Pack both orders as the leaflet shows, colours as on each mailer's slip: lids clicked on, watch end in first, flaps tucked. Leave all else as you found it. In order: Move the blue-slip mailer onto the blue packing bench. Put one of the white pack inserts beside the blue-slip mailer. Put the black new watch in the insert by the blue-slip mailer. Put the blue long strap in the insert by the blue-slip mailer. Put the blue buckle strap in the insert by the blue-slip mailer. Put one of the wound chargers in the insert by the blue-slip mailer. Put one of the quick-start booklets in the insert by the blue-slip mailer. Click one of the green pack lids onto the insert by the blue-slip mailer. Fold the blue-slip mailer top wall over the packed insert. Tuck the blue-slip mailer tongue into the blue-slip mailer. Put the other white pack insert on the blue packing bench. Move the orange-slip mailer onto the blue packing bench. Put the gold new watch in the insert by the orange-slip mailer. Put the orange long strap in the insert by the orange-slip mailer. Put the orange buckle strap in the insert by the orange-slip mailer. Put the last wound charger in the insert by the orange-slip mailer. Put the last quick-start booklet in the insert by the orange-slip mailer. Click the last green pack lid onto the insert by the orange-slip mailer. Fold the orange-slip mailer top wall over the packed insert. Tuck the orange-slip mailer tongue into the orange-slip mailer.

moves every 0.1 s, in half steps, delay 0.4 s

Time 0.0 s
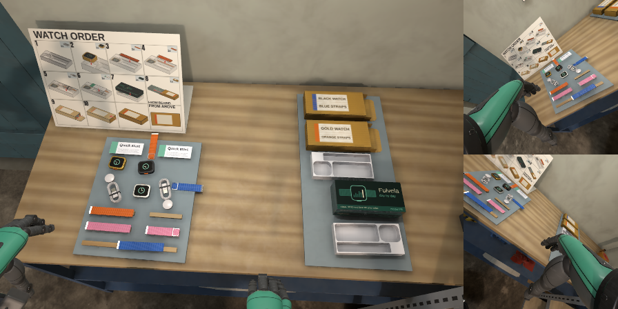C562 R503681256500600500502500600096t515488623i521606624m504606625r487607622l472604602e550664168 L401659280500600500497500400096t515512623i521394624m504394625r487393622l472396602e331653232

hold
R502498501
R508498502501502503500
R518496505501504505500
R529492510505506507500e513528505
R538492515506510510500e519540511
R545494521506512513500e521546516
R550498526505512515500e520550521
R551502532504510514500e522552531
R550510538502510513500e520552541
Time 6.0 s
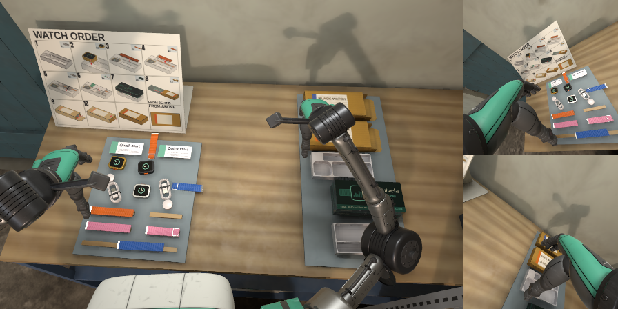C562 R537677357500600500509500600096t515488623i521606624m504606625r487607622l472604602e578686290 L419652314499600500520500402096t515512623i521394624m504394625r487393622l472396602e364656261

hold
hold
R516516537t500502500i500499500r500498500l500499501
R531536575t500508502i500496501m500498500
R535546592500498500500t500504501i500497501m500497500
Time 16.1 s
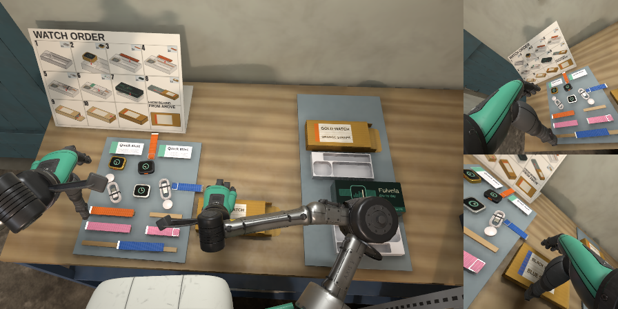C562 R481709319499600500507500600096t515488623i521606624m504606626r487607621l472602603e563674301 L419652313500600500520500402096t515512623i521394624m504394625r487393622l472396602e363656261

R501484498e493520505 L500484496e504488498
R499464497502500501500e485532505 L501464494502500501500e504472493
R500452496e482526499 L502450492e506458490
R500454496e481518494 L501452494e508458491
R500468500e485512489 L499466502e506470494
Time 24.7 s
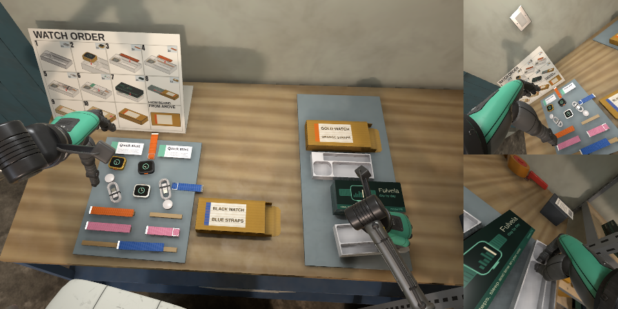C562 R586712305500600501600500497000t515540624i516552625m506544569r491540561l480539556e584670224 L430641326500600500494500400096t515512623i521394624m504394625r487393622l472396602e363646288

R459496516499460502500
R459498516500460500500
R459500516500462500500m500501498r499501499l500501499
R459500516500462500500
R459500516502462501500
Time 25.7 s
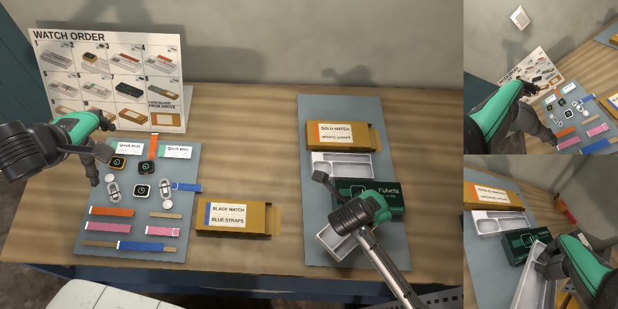C562 R567701313500600500582500557000t515540624i516552625m506545563r490541557l478541551e584669224 L430641326500600500494500400096t515512623i521394624m504394625r487393622l472396602e363646288

R459500516502462501500
R459500516501462503500
R459500516499462502500
R458498517500462500500
R458500517500462500500
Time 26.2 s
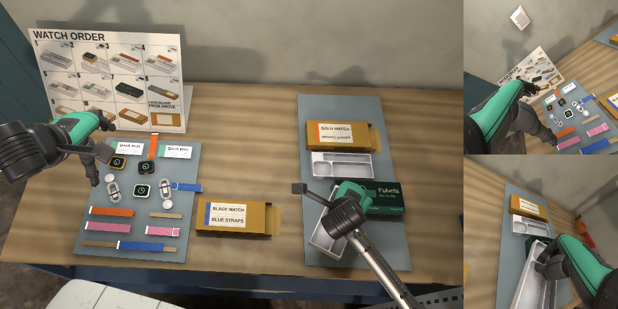C562 R556701318500600499556500583000t515540624i517552625m506545563r490543556l478542551e584669225 L430641326500600500494500400096t515512623i521394624m504394625r487393622l472396602e363646288

R459500516500460500500
R459500516500460500500
R459498516499462502500
R459500516499462502500e499500522
R459500516500462500500e499494522
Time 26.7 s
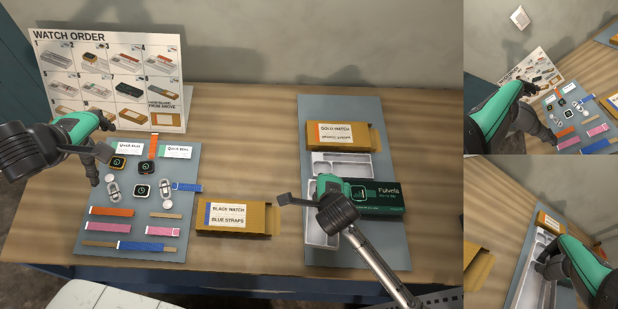C562 R544701322500600499523501597000t515540624i517552625m506545563r490543556l478542551e584670229 L430641326500600500494500400096t515512623i521394624m504394625r487393622l472396602e363646288

R459498516502462501500e495498525
R459500516499462502500
R459500516500462500500
R459500516500462500500
R459500516500462500500
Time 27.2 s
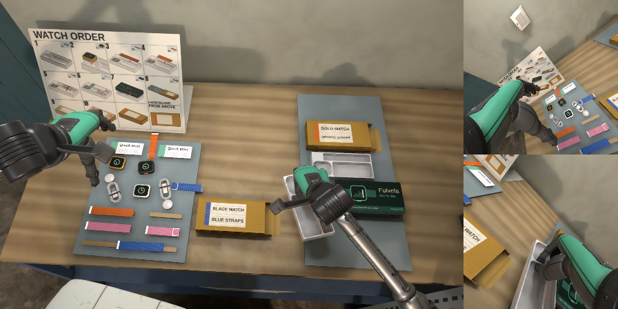C562 R533701327500600499487501599000t515540624i517552625m506545563r490543556l478542551e583670235 L430641326500600500494500400096t515512623i521394624m504394625r487393622l472396602e363646288

R457500515500460500500
R457498515499460502500
R459498516499462502500
R459500516500462500500
R459500516500462500500
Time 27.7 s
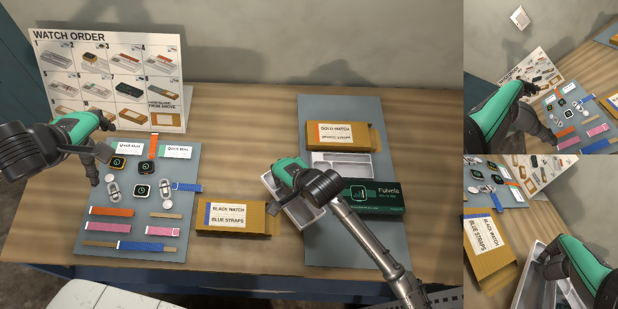C562 R522701332500600499453501588000t515540624i517552625m506545563r490543556l478542551e581672244 L430641326500600500494500400096t515512623i521394624m504394625r487393622l472396602e364646288

R457500515500462500500t505520492
R457500515500462500500
R459500516500462500500
R459500516500462500500
R459502516500462500500
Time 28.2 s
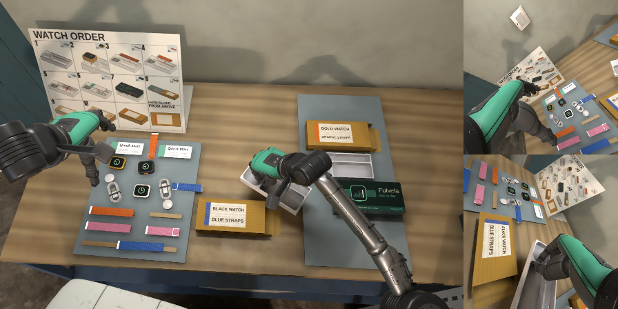C562 R511701336500600499424501565000t515540624i517552625m506545563r490543556l478542551e576674256 L430641326500600500494500400096t515512623i521394624m504394625r487393622l472396602e364646288

R459506516500462500500e460500546
R459518516500462500500e459502543
R460530514500464500500
R473546507500476500500
R486554504500488500500
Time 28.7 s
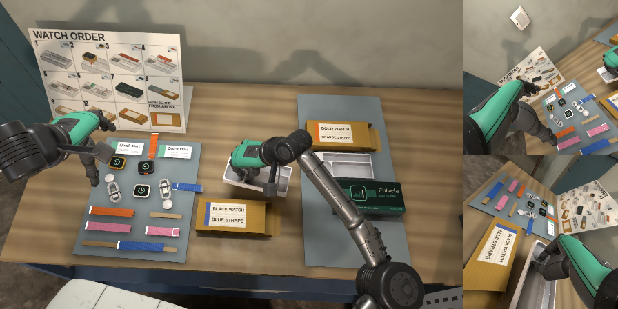C562 R500701341501600499406501534000t515540624i517552625m506545563r490543556l478542551e567676270 L430641326500600500494500400096t515512623i521394624m504394625r487393622l472396602e364646288

R497558501
R500556500500498500500
R500540500
R498522499
R501512498
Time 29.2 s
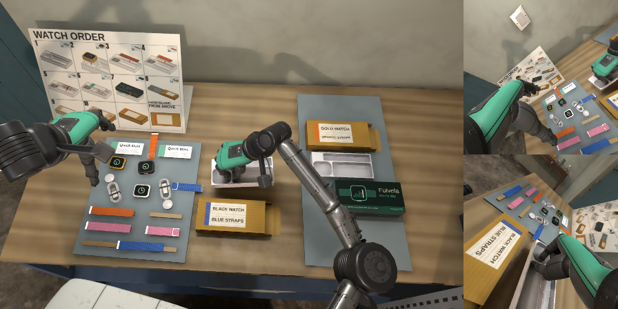C562 R492711344501600499400501508000t515540624i517552625m506545563r490543556l478542551e559679277 L430641326500600500494500400096t515512623i521394624m504394625r487393622l472396602e363646288

R501508498
hold
hold
hold
Li499500500m500507500r500502500
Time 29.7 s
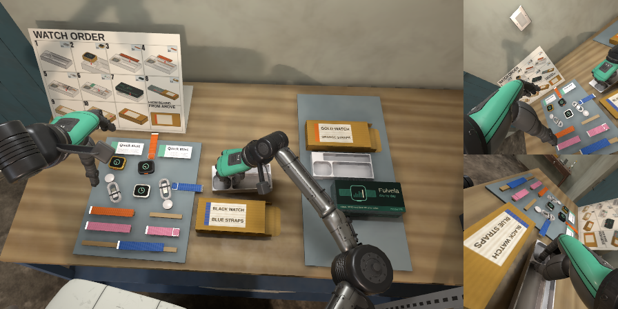C562 R491720344500600499400500508000t515540624i517552625m506545563r490543556l478542551e559683277 L430641326500600500494500400096t515512623i521394624m504394625r487393622l472396602e363646288

Li497500500m500533494r500520501l501508504
Li495500500m501555473r501551487l503537506
Li495500500m502550457r502562457l507561486
Lm502527461r502541448l506553460
Lr502514463l505526456
Lm500503492r501501487
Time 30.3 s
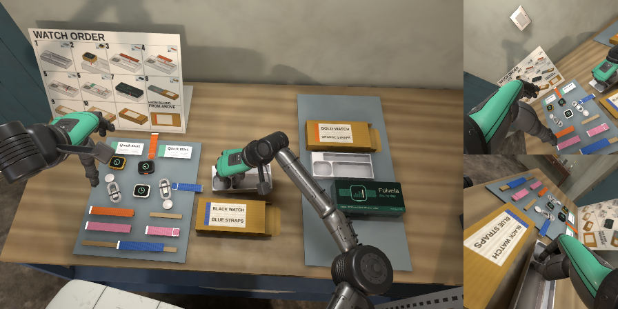C562 R491720344500600500400500508000t515540624i517552625m506545563r490543556l478542551e559684277 L430641326500600500494500400091t515512623i519394624m504417622r488407623l472401605e363646288

Lm500500495
Lm500500496r500500498
Ll500500498
Lr500500498
Lr500500498l500500498
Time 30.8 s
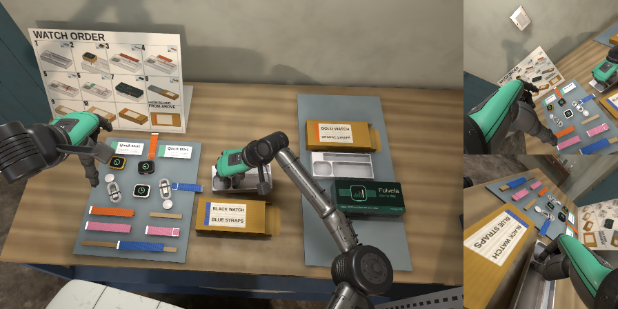C562 R491720344500600500400500508000t515540624i517552625m506545563r490543556l478542551e559684277 L430641326500600500494500400071t515512623i515395624m506457578r490460570l479462564e363646288

Rt503516494i502486494 Lt500497501i500508502l500499498
Rt501506498i501495498 Lt500492502i500514502
Rt500499500i500501500 Lt500489501i500516501
Rt500499500 Lt500488501i500512500
Rt501498500i500502500 Lt500490500i500509500
Rt500498500i499503500 Lt500490500i500505500
Rt500495500i499507500m500500502r500499501l500499501 Lt500494500i500500499
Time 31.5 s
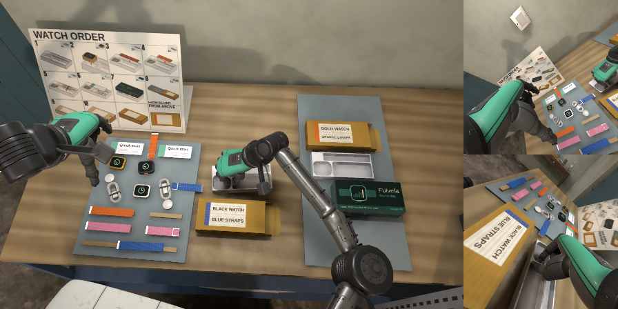C562 R491720344500600500400500508000t515540624i517552625m506545563r490543556l478542551e559684277 L430641326500600500494500400065t515509624i515403625m506457574r490460567l479461560e363646288

Rt501494500i499508501r500499502 Lt500493500i501510499m500500499r500499499l500500499
Rt501493500i499509501m500499507r500498506l501498505 Lt500501499i500501500m500499500
Rt501493501i499509502m500497506r500499504l501499503 Lt500498500m500500501
Rt500494501i498510502m500499506r500497504l501499506 L501502503500498500500t500498500m500500501
R500494500t500502500i499503501m500500505r500499505l500499505 L499520509500484500500l500500501e496496495
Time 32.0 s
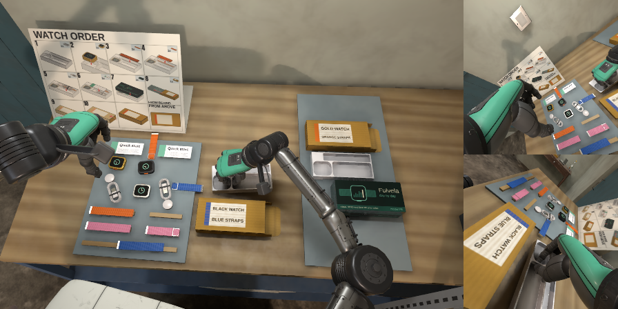C562 R491720344500600500400501508000t515538624i516554624m506545563r490543556l478542551e559684277 L430641326500600500494500400041t515493625i515417625m506457574r490460566l479461560e363646288

R502478501498502499500t500509498i500495499m500501502r500500503l500499502 L499538518500470500500e495490493
R511454504496508500500t501517495i502485495m500500498r500501499l500501498 L498546524500464500500e495490493
R527442506493516500500t502517494i503484494r500500497l501501497 L499546522500464500500e499490495
R540456507487526502500t499493502i499507502m500500502r500500502l500500502 L499548522500464500500e502490497
R550472510485532503500m500500502r500500502l501499503 L500546523500462500500e510484499
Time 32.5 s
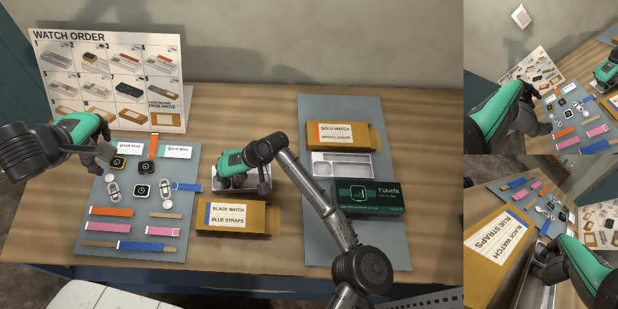C562 R492720344501600499400501508007t515531624i515561625m506543572r490539563l479539558e559683277 L430643327500600500498500400037t515489625i515418625m506456575r490459566l479461559e363646288

R556484511484534504500m500500502r500500502 L500546523500462500500e510484499
R555488509484534507500m500500502r500500502l500500501 L499546522500464500500e513486501
R555488509484536507500e521492480 L499546522500464500500e517486503
R556488511484536507500e520490481 L499546522500462500500e520486505
R554488510486534508500e518492480 L499546522502462501500e522484506
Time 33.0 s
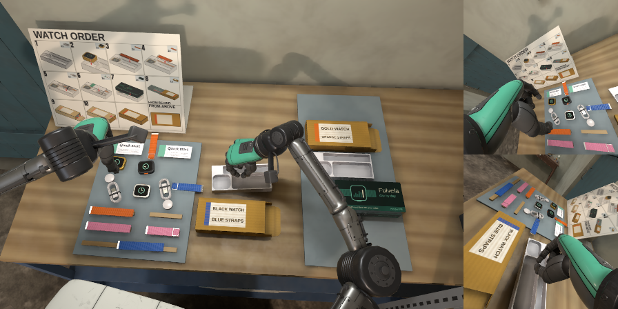C562 R499709345498600491403501525000t515536623i516557624m506543573r490540565l479539558e561679275 L429656333500600500532500405036t515489625i515418625m506456575r490459566l478461560e364643287

R555492509486534508500 L499548522502464501500e526488508
R557488510487534511500 L499544522500464500500e528486507
R555490509487534511500 L500548521500464500500e532490509
R555490509487534511500 L500546521500464500500e533492510
R556490507489534512500 L499546522500464500500e536490509
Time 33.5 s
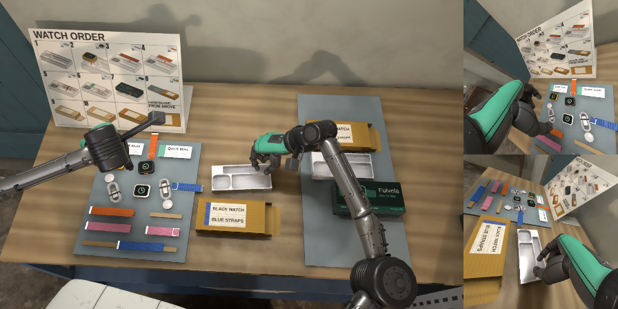C562 R514706347486597478416500555004t515533624i516560625m507543575r490540566l478539560e566677270 L429669339500600500563500422036t515489625i515418625m506456575r490459566l478461560e368639288

R556490507490534513500 L499544522500464500500e538492510
R556490507490534513500 L499546522500464500500e541496512
R556488507491534516500 L499546522500462500500e543500513
R556490507493534517500 L499546522500462500500e543504513
R556490507494536515500 L499546522500464500500e544504511
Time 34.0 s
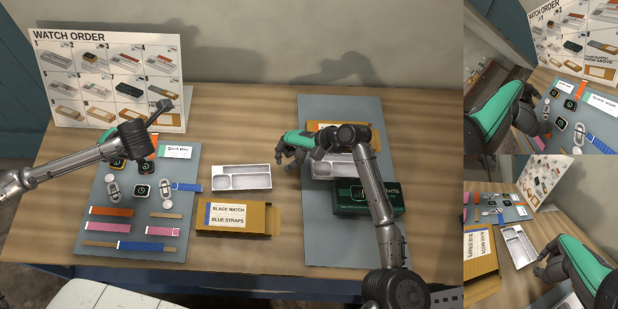C562 R528703350468591474438500578004t515533624i516560625m507543575r490540566l478539560e571677264 L429682345500600500585500448036t515489625i515418625m506456575r490459566l478461560e377636290

R555492504494534515500 L499546522503464499500e545510514
R555490504496534516500 L499546522503464499500e539526520
R552490507498532515500 L500550521500464500500e536536521
R530492504498520511500 L501554519500470500500
R510498499 L500556516500476500500
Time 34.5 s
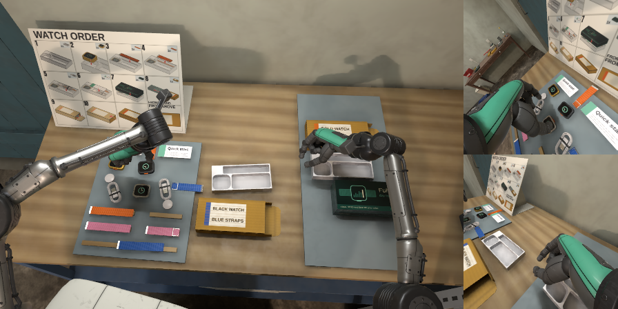C562 R543700352448583481466500594004t515533624i516560625m507543575r490540566l478539560e575676257 L429695352500600499598500480036t515489625i515418625m506456575r490459566l478461560e389636293

L499536509500486500500
L499512502
R498498499
hold
hold
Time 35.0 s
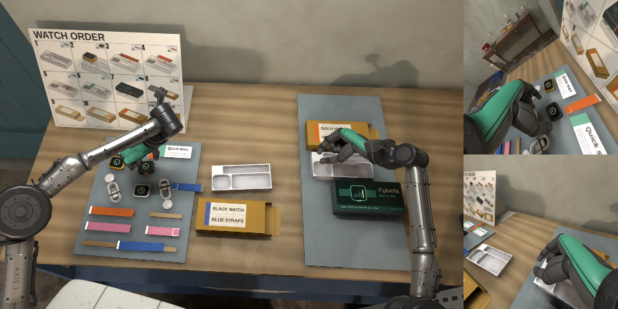C562 R553698353436576492487500599004t515533624i516560625m507543575r490540566l478539560e578676252 L429709357500600500599500510036t515489625i515418625m506456575r490459566l478461560e399645298

hold
hold
L500498500
hold
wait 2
Rt500493500i499507500 L498526499501504498500
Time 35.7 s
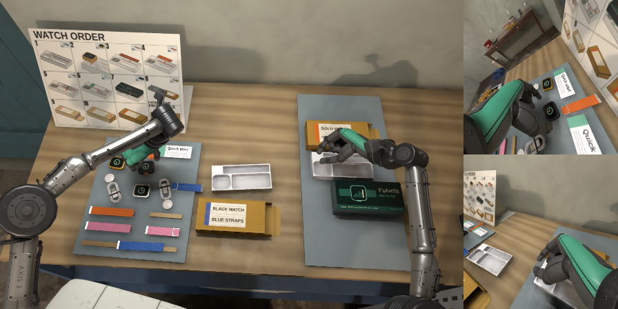C562 R553698353436576491487500599004t515533624i516560625m507543575r490540566l478539560e578676252 L429710357500600500599500512036t515489625i515418625m506456575r490459566l478461560e399646299

Rt500488500i499513500 L495548497501508498500
Rt500483500i499517500 L494544499
Rt500482500i500518500 L496526500500502500500
Rt500482500i500517500 L500518500
Rt500482500i500517500 L501516498
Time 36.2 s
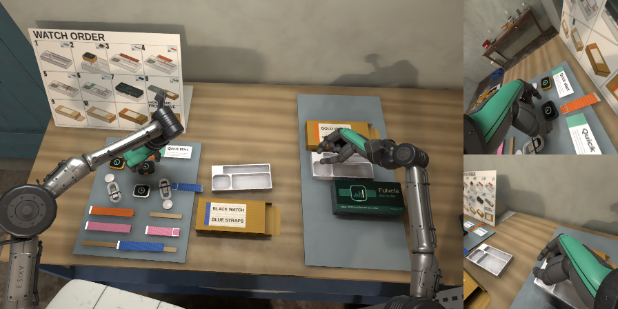C562 R553698353436576491487500599009t515530624i515564625m507543575r490540566l478539560e578676252 L429714357500600500599500510036t515489625i515418625m506456575r490459566l478461560e398647299

Rt500483500i500514501 L501510498
Rt500487500i500512500
hold
hold
Lt500498500i500503500
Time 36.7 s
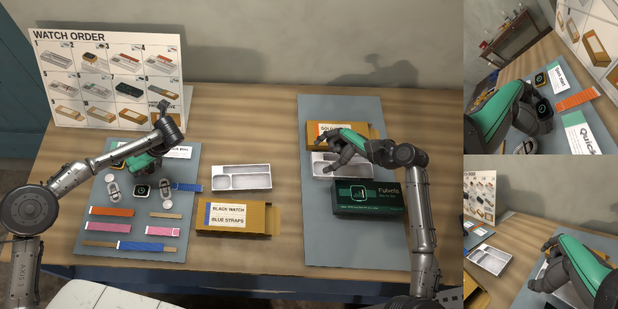C562 R553698353436576491487500599051t515502624i515592625m507543575r490540566l478539560e578676252 L428721357500600500600500508036t515489625i515418625m506456575r490459566l478461560e397651300

Lt500496500i500505500
hold
Lt500496500i500505500
Lt500496500i500505500
Li500505500
Lt500496500i500505500
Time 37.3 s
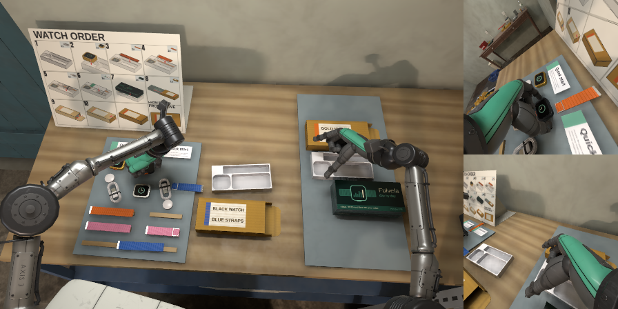C562 R553698353436576491487500599066t515492624i515601625m507543575r490540566l478539560e578676252 L428721357500600500600500509034t515486625i515419625m506456575r490459566l478461560e397651300

Lt499496500i500505500
Lt499495500i500505500
Lt500498500i501503500
Lt501493498i501508499m500500498r500500499l501500498
Lt501488497i502514498m500500497r500500497l501500497
L500500500t501486497i502516497m500500497
L500488500i502516497m500500497r500500497l501500497
L502472501500502500500m500500497r500500497e501482494
